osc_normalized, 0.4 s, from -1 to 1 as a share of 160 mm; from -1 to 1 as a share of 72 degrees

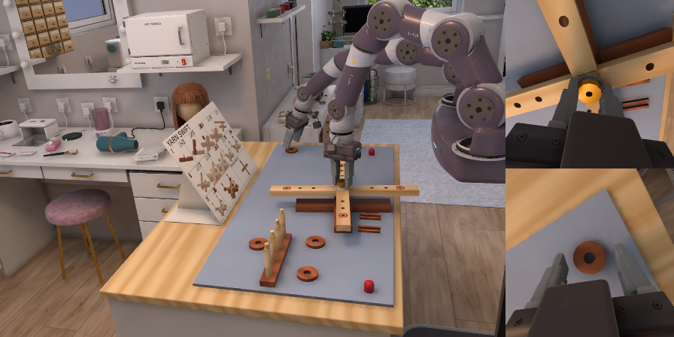R 639 -441 50, 35 -14 -93, -35 -94 1, 66. L 395 12 103, 0 0 -100, -92 40 0, 31. Base. Camera 269 1273 703, 28 -88 -40, -96 -27 -8

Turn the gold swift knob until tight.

[0.000, 0.002, 0.001, 0.000, 0.000, 0.000, -0.40, 0.001, -0.006, -0.001, -0.002, 0.005, -0.654, 0.55, 0.000, 0.000, 0.000]
